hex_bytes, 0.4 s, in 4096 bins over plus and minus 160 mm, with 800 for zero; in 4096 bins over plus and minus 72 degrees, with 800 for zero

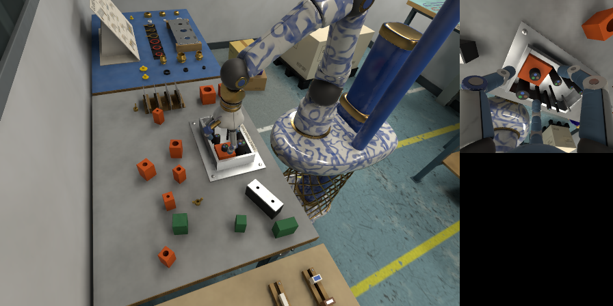R 24 586 548, -5 100 6, -35 -7 94, 79, tips 0 -47 146, 41 24 147, -42 24 147. Base. Camera 705, 5 77 64, 100 -7 0

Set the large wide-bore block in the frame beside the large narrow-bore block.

7E58CC8058027FC72170B8007E680280A80C800800800800800800800
